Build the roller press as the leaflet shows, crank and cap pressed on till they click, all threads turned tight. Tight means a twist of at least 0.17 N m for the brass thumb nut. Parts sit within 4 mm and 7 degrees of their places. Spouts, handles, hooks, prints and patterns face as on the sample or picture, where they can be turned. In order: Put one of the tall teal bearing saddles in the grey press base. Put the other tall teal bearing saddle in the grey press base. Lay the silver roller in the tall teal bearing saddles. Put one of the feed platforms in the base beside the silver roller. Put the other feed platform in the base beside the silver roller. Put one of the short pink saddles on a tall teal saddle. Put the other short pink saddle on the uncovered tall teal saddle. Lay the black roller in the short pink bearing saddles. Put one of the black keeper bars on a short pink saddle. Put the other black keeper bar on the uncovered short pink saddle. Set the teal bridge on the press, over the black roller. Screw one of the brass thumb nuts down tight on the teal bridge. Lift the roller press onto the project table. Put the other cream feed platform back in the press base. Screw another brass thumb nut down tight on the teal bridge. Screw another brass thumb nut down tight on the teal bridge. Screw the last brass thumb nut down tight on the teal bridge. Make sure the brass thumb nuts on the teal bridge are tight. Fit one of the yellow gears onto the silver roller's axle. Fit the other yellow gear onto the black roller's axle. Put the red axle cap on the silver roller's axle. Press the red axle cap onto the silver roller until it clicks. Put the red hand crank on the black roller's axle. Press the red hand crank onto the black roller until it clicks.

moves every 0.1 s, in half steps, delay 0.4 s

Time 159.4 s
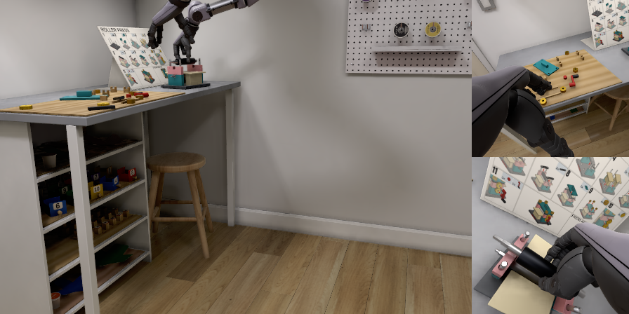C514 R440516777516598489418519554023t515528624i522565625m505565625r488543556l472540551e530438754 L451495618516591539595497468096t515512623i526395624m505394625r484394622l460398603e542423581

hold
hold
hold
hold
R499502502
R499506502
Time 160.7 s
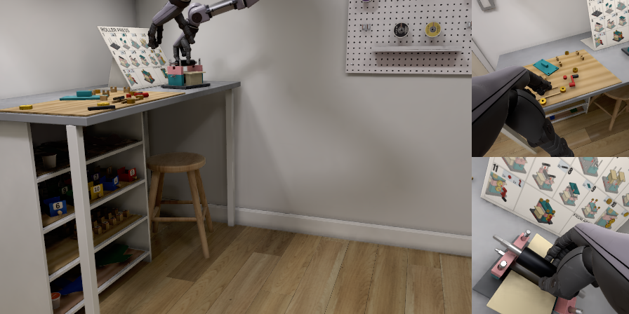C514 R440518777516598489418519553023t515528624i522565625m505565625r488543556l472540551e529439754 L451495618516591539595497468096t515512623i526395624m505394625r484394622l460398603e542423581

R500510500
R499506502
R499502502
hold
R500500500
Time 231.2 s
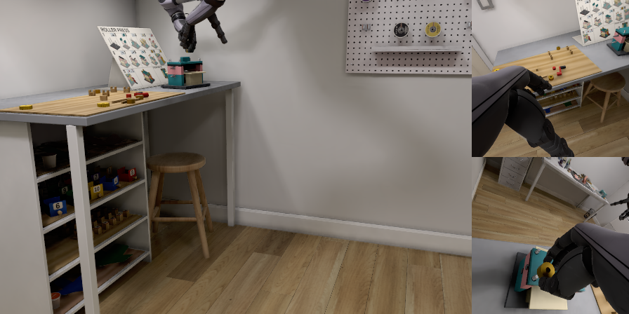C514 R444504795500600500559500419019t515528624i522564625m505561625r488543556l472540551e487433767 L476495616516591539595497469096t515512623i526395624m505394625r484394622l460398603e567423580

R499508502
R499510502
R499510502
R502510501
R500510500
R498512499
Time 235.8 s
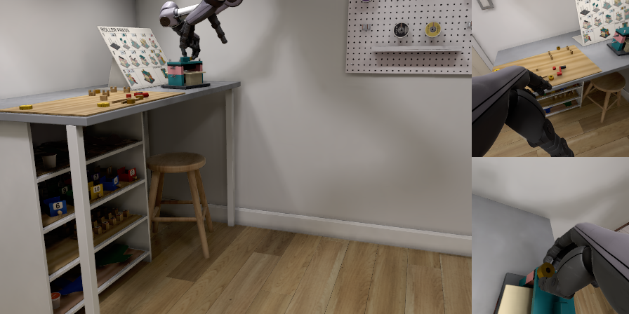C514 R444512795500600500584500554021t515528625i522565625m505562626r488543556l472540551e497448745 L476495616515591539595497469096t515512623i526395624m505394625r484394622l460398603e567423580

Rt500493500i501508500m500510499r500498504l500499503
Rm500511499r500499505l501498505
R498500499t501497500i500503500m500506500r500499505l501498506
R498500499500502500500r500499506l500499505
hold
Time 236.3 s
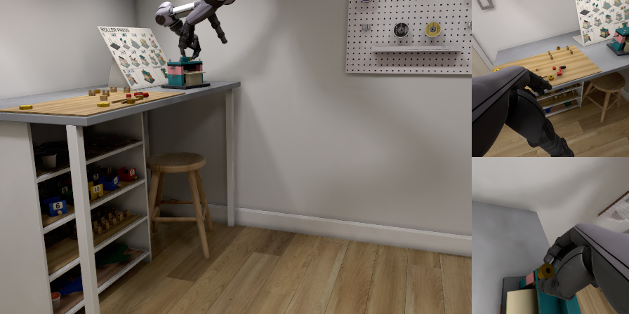C514 R444512795500600500591500541028t514524625i522568625m505566625r488543556l472540551e491446747 L476495616516591539595497469096t515512623i526395624m505394625r484394622l460398603e567423580

Rr500499504l500500502
hold
R500500500500496500500r500500501
R501496498500462500500
R501494498500420500500
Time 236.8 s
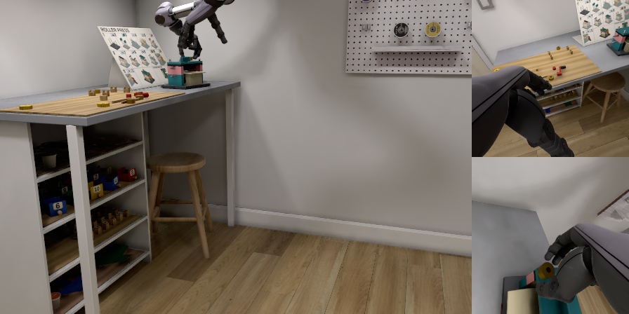C514 R444512795500600500591500541038t515520625i523573625m505574625r489540565l473538558e490446747 L476495616516591539595497469096t515512623i526395624m505394625r484394622l460398603e567423580

R505496498500396500500
R503498499500390500500
R501500498500390500500
R500500500499388502500
R500500500499388502500
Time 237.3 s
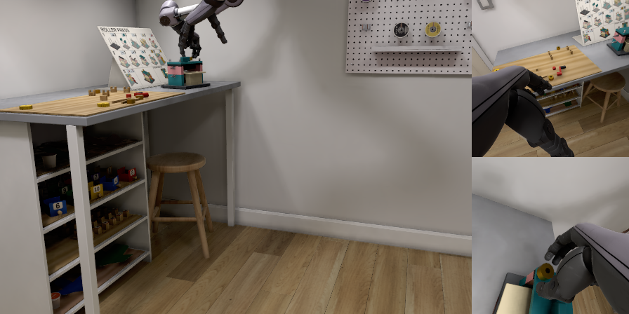C514 R444511795500600500569500572038t515520625i523573625m505574625r489540566l473538559e497449744 L476495616516591539595497469096t515512623i526395624m505394625r484394622l460398603e567423580

R500500500499388502500
R501500498499390502500
R500498500499390502500
R500498500498394504500
R500498500496400503500
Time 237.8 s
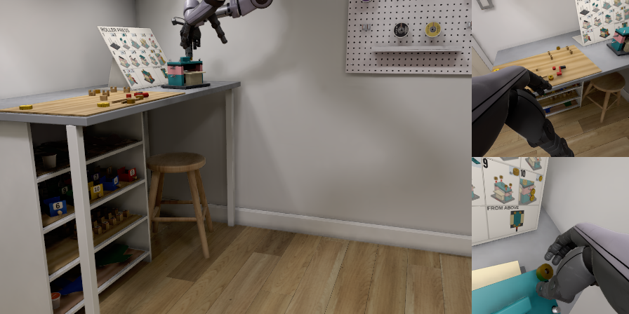C514 R444511795501600500474500597038t515520625i523573625m505574625r489540566l473538559e525450747 L476495616516591539595497469096t515512623i526395624m505394625r484394622l460398603e567423580

R502498501497406501500
R501498503497414501500
R499500502497418501500
R499500502497420501500
R497498501497418501500
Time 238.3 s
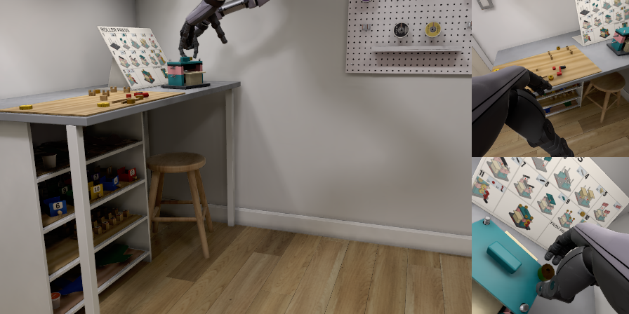C514 R444511795501600500405501532038t515520625i523573625m505574625r489540566l473538559e541437765 L476495616516591539595497469096t515512623i526395624m505394625r484394622l460398603e567423580

R497498501498414499500
R497496501498404499500
R497496501497394501500
R498496499496390500500
R497498496496386498500
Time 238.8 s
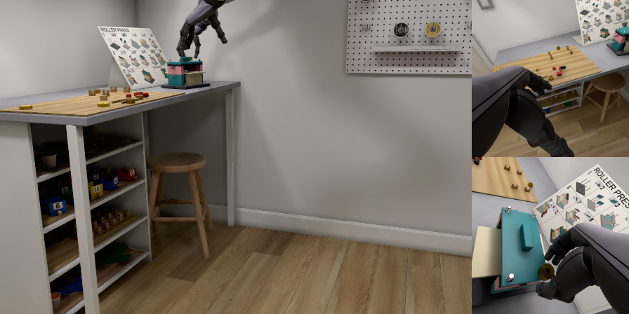C514 R445511795501600501409501458038t515520625i523573625m505574625r489540566l473538559e534427780 L476495617516591539595497469096t515512623i526395624m505394625r484394622l460398603e567423580

R497498496499388497500
R499500497499390497500t500503500i500498500m500498500
R499504497499390497500t500506500i500495500m500495500
R497506496499400497500i500495500
R498504495500438496500t500505500i500495500m500495500
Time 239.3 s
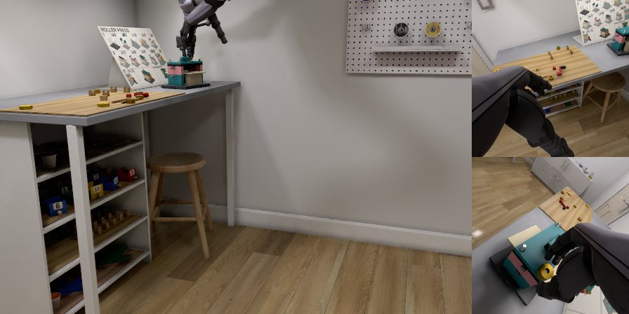C514 R444511796499600501485501401038t515520625i523573625m505574625r489540566l473538559e507432777 L476495616515591539595497469096t515512623i526395624m505394625r484394622l460398603e567423580

Rt500505500i500495500m500495500
Rt500505500i500495500m500495500
Rt500500499i499495500m500495500
Ri500499500m500495500
Rm500495500
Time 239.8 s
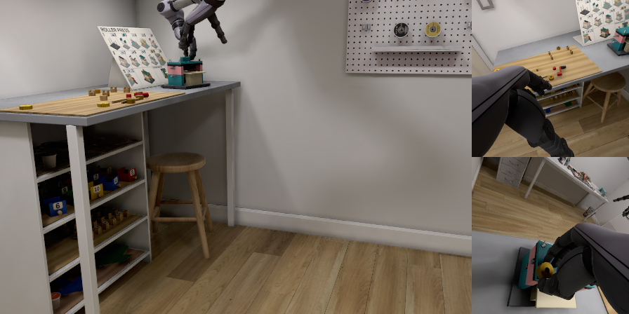C514 R444512795500600500559500419026t515526625i522567625m505568625r489540566l473538559e480432765 L476495616515591539595497469096t515512623i526395624m505394625r484394622l460398603e567423580

R500500500500510500500m500495500
R499500502500550500500t500505499i500495499m500499499
R498502504502590501500t501512498i499492498m500497498r500500497l500500498
R500500504501608503500t501517496i499490497m500495497
R501500503499612502500t502514497m500493497r500500497l500500497
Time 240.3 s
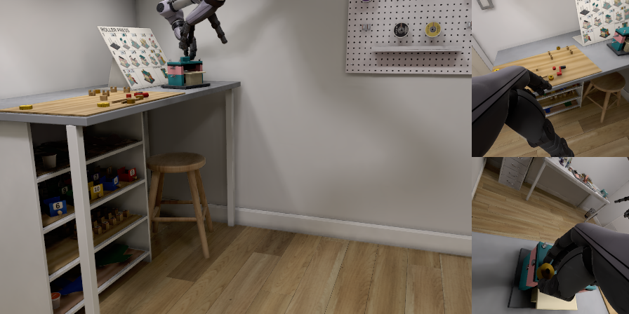C514 R444512795500600500559500419022t515525624i522564626m505561626r489540566l473538559e480432764 L476495616516591539595497469096t515512623i526395624m505394625r484394622l460398603e567423580

R502500501499612502500i499489497r500500497
R502498501499612502500m500493497r500500497l500500498
R504498502499614502500r500500497l500500498
R504500502499610502500
R503500499498598504500t504514496i499490497r500501497l500501498
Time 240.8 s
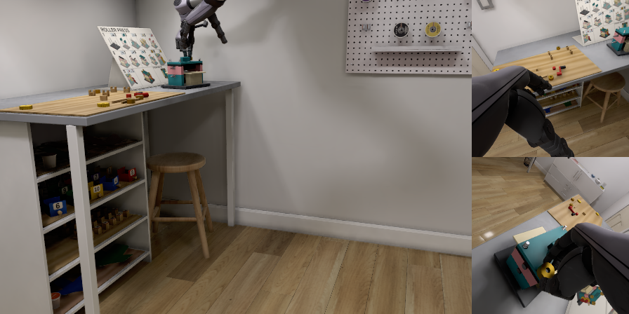C514 R444513795501600501479501402019t514528624i522563626m505561625r489540563l473538556e500433774 L476495616516591539595497469096t515512623i526395624m505394625r484394622l460398603e567423580

R504500497500588504500
R502500496501586503500r500501498l500501498
R502500496499584502500
R500498496501584503500r500501499l500501498
R498498495501586503500
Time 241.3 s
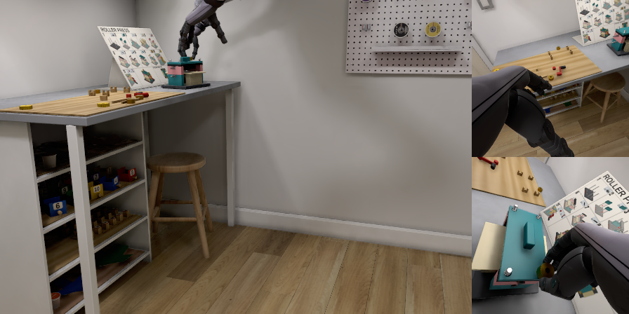C514 R444513796501600500408501462019t514528624i522563626m505560625r488541558l473538553e530428780 L476495617516591539595497469096t515512623i526395624m505394625r484394622l460398603e567423580

R497500496501594503500
R497500496502600501500
R496498498502606501500
R495498497502610501500
R495498497502610501500
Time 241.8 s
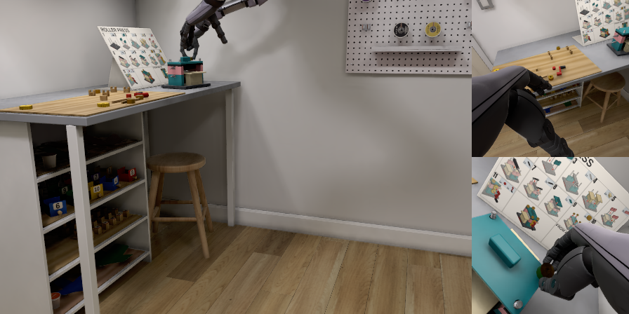C514 R444513795501600499407501538019t514528624i522563626m505560625r488542556l472540551e541436767 L476495617516591539595497469096t515512623i526395624m505394625r484394622l460398603e567423580

R495498497502610501500
R496498498501610498500
R494498499501614498500
R494498499501614498500
R496498500501612498500t502508498i500495498m500497499
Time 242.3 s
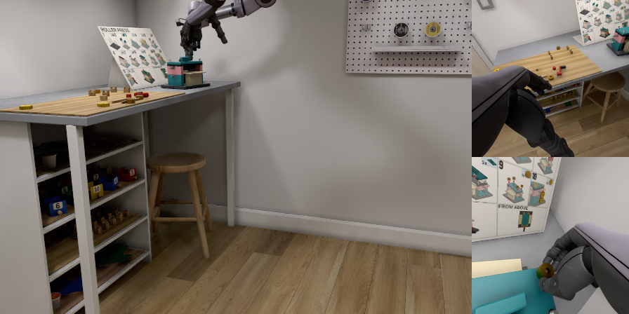C514 R444513795499600499480501598019t514527624i522563626m505560625r488542556l472540551e529449748 L476495616516591539595497469096t515512623i526395624m505394625r484394622l460398603e567423580

R498498499501614498500t500501500i500499500m500499500
R497496501501590498500t500499500i500501500m500501500
R499496502499550497500
Rt501500500i500501500m500500499
Rt500499500i500501500m500501500
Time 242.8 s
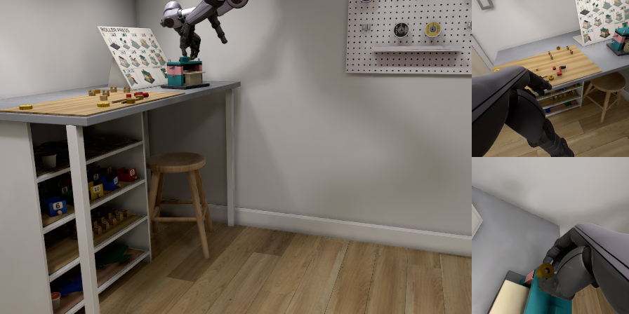C514 R444513795499600500574501568019t514527624i522563626m505560625r488542556l472540551e501450744 L476495616515591539595497469096t515512623i526395624m505394625r484394622l460398603e567423580

Rt500496500i500504500m500505500
Rt501492500i501509500m500511500r500499504l500499504
Rt501494500m500510500r500499505
Rt501498500r500499505l500499505
Rt500501500r500499505l500499504
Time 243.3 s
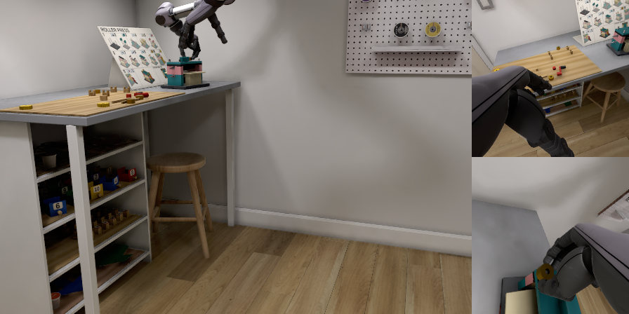C514 R444512795500600500591500541024t514524624i522565626m505562625r488542556l472540551e490446746 L476495616516591539595497469096t515512623i526395624m505394625r484394622l460398603e567423580

R498498499502476501500t500502500r500499504l500499504
R500492500502432501500r500500503
R503494499500402500500
R503496499500390500500r500500501l500500501
R500498500500388500500
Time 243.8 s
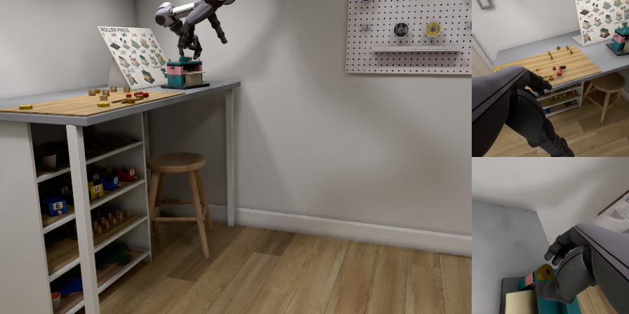C514 R444512795500600500590500543039t515519624i523573626m505573625r489540564l473538557e490446747 L476495616516591539595497469096t515512623i526395624m505394625r484394622l460398603e567423580

R500500500500386500500
R500500500500388500500
R500500500499388502500
R500500500499388502500
R502500501499386502500
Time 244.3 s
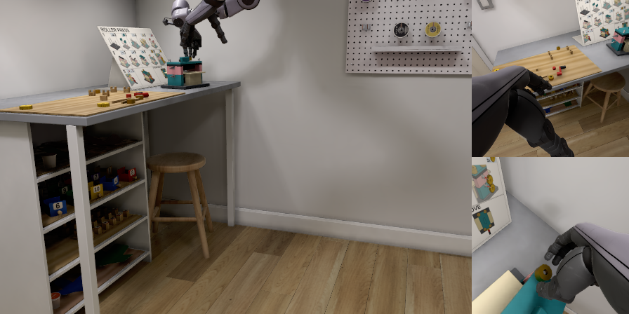C514 R444511795501600500521500598038t515520624i523573626m505573625r489540566l473538560e512451743 L476495616516591539595497469096t515512623i526395624m505394625r484394622l460398603e567423580

R501500498499392502500
R500498500499398502500
R500498500499404502500
R499498502497412501500
R501500503497418501500
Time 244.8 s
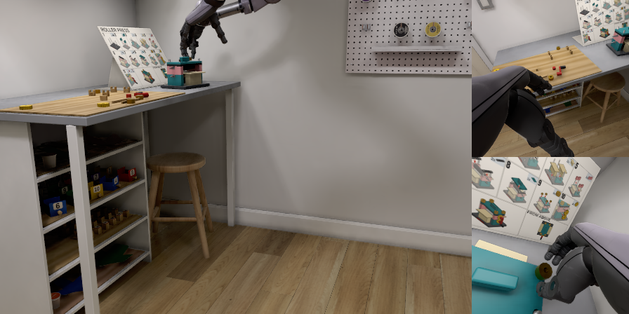C514 R444511795501600501427501568038t515520624i523573626m505573625r489540566l473538560e537444756 L476495616516591539595497469096t515512623i526395624m505394625r484394622l460398603e567423580

R499498502497418501500
R499498502498418499500
R498498499498416499500
R498496499498408499500
R498496499496396498500
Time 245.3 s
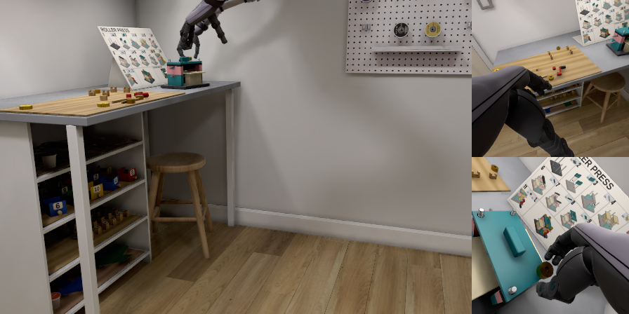C514 R444511795500600501400501492038t515520624i523573626m505573625r489540566l473538560e539431774 L476495616516591539595497469096t515512623i526395624m505394625r484394622l460398603e567423580

R496496500496390500500
R497498496496388498500
R499498497499390497500
R499498497499390497500t500501500i500497499m500499500
R499504497499388497500t500504500i499494499m500496500
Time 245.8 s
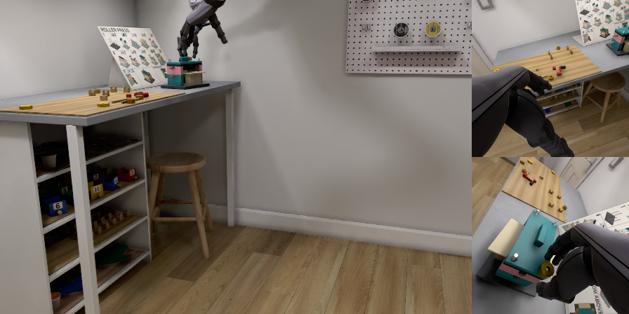C514 R444511796500600502442501419038t515520624i523573626m505573625r489540566l473538560e522428780 L476495617516591539595497469096t515512623i526395624m505394625r484394622l460398603e567423580

R497508496500390496500t500505500m500495500
R498504495500424496500t500505500i500496500m500495500
R500500496500466496500t500504500i500497500m500495500
Rt500504500i500497500m500495500
R498500499t500504500i500496500m500495500
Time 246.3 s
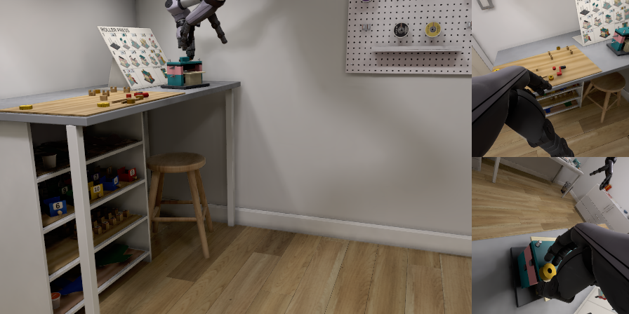C514 R444512796498600500538501408033t515522624i522569625m505571625r489540566l473538560e489432770 L476495617515591539595497469096t515512623i526395624m505394625r484394622l460398603e567423580

Rt500499500m500495500
Ri500496501m500500499
R500500500500504500500t500504499i500500499m500498499
R500502500499538502500t500511498i500497499m500495498r500500498l500500498
R500502500501580503500t501513497i500496498m500494498r500500497
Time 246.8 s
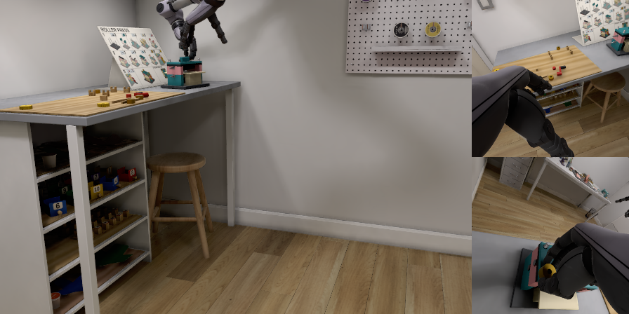C514 R444512795500600500560500420022t515527625i522564625m505564626r489540566l473538560e479431764 L476495616516591539595497469096t515512623i526395624m505394625r484394622l460398603e567423580

R502502501500604500500t501512497i500494499m500494498r500500497l500500497
R502500501499612502500t501513497i499493498m500493497r500500497
R502500501499612502500t501514496m500492497r500500497l500500498
R502500501499614502500t501514496i499492497r500500497l500500498
R501500503499612502500m500491497r500500497l500500498
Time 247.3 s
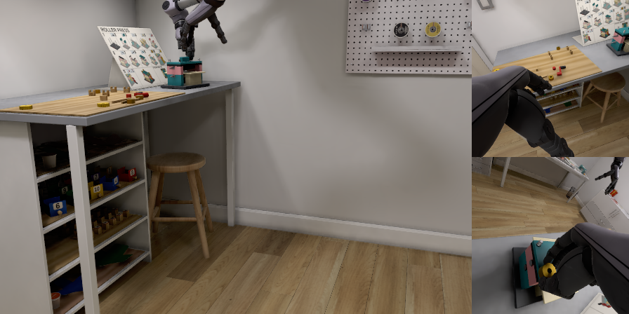C514 R444513795500600501525501403020t515528624i522564625m505564625r489540564l473538558e486432768 L476495616516591539595497469096t515512623i526395624m505394625r484394622l460398603e567423580

R501500503499612502500r500501497l500500498
R503500504501602503500
R504500502501590503500r500501498l500501498
R502500501501584503500
R502500501501584503500
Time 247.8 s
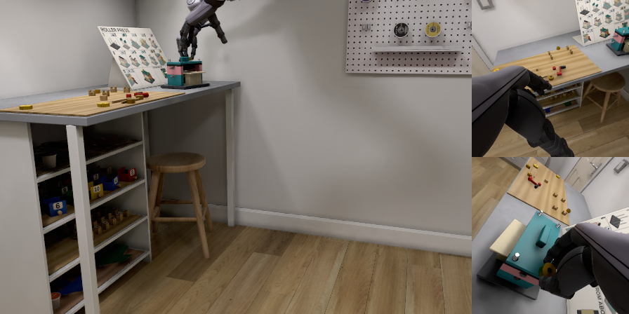C514 R444513795501600501430501428019t515529624i522564625m505564625r489540559l473538554e519430779 L476495616516591539595497469096t515512623i526395624m505394625r484394622l460398603e567423580

R502500501501584503500r500502499l500501499
R502500501501584503500
R500500500502592501500
R500500500502596501500
R502500501502606501500
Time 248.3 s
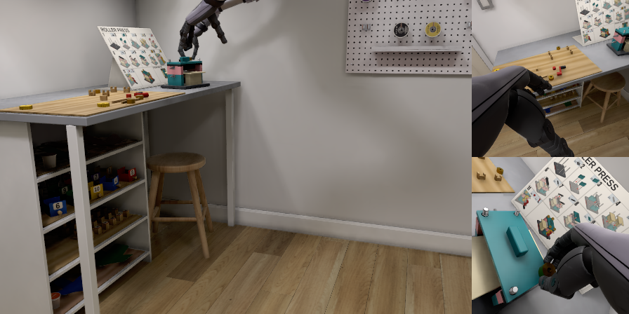C514 R444513795501600500400501502019t515529624i522564625m505564625r488541556l473539552e538431774 L476495616516591539595497469096t515512623i526395624m505394625r484394622l460398603e567423580

R502500501503610499500
R502500501501612498500
R500500500501610498500
R500500500501614498500
R500500500501614498500
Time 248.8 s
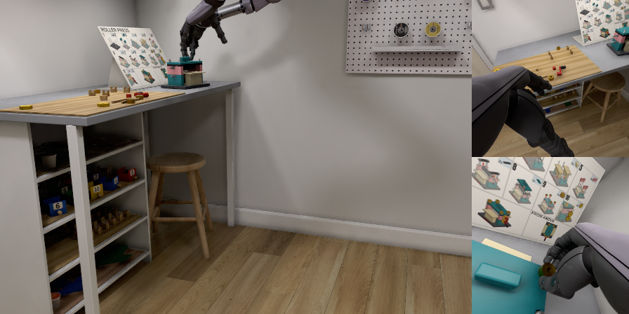C514 R444513795499600499439500579019t515529624i522564625m505563625r488543556l472540552e538443756 L476495616516591539595497469096t515512623i526395624m505394625r484394622l460398603e567423580

R501498498501612498500
R501498498501610498500t501510498i500495499m500494498
R501500498499610497500t500503499i500498499m500498499
R501498498499602497500t500499500i500501500m500501500
R501498498499562497500
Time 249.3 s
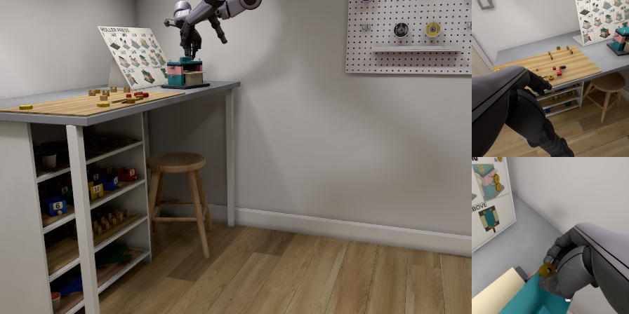C514 R444513795498600499536501593019t515529624i522564625m505563625r488543556l472540552e514451743 L476495616515591539595497469096t515512623i526395624m505394625r484394622l460398603e567423580

R501498498499522497500t500499500m500501500
R501500498i500501500
Rt500497500i500503500m500503500
Rt500494500i501508500m500508500r500498503l500499503
Rr500499505l500499504
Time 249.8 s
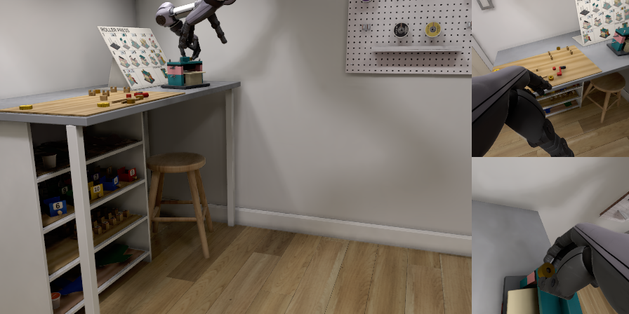C514 R444513795499600500591501541023t516527624i522566625m505565626r488543556l472540552e491446746 L476495617516591539595497469096t515512623i526395624m505394625r484394622l460398603e567423580

Rt499496500i500503500r500499505l500498505
Rr500499506l500499504
R500498500500482500500r500499505l500499503
R499494502500440500500r500499504l500500502
R502494501500406500500
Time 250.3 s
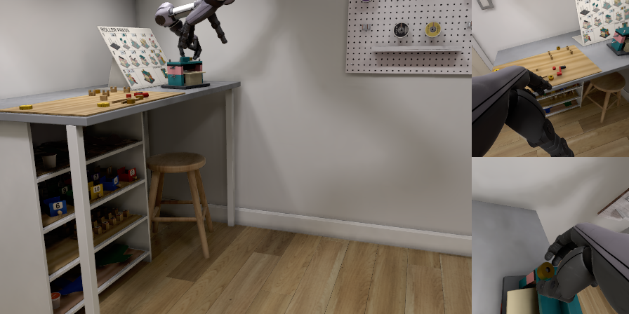C514 R444513795500600500591500540036t516522624i523574625m505572626r488542559l473538555e490446746 L476495616516591539595497469096t515512623i526395624m505394625r484394622l460398603e567423580

R503496499500392500500l500500501
R501498498500390500500
R500500500500388500500
R502500501500386500500
R502500501499386502500
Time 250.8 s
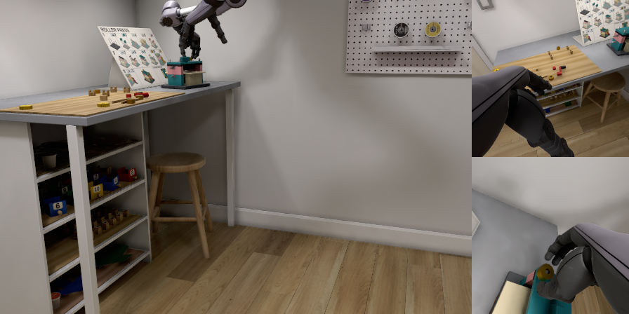C514 R444511795500600500562500579037t515520624i523573625m505573626r489540566l473538559e500449744 L476495616516591539595497469096t515512623i526395624m505394625r484394622l460398603e567423580

R500500500498388504500
R500498500499388502500
R500498500499390502500
R500498500498394504500
R500498500498402504500
